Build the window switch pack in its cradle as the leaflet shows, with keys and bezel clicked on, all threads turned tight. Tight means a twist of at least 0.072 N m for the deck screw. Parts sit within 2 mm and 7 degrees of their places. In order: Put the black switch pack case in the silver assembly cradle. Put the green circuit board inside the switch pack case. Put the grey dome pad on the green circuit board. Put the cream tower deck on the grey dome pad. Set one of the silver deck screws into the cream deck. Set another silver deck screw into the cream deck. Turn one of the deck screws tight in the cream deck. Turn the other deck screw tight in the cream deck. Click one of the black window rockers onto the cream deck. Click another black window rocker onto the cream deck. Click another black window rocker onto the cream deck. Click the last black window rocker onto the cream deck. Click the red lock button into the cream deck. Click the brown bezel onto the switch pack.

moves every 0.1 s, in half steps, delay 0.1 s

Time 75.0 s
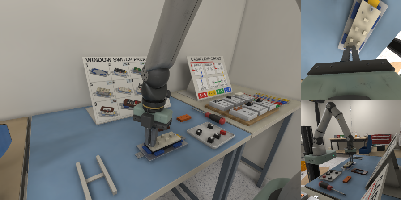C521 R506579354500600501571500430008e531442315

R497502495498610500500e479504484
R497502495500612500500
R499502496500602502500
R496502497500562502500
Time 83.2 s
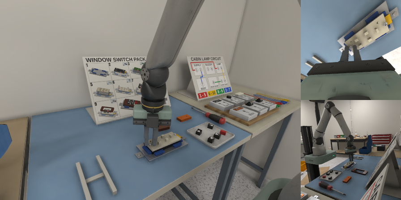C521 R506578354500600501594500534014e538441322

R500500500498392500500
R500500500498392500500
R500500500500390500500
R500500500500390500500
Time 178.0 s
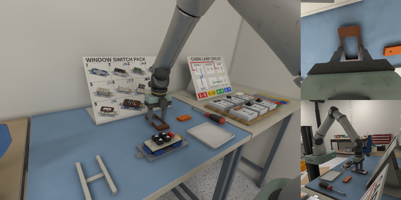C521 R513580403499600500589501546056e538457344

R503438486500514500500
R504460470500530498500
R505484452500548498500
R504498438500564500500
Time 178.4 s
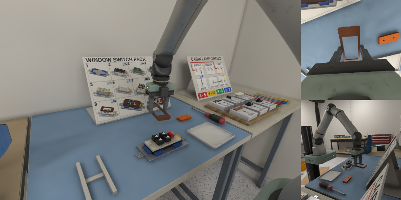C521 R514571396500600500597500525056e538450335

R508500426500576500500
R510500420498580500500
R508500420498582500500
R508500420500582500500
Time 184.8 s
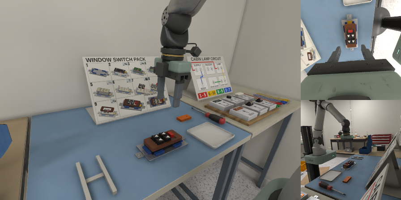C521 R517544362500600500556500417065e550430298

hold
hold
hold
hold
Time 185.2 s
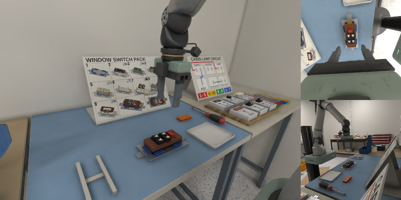C521 R517544362500600500556500417065e550430298

done
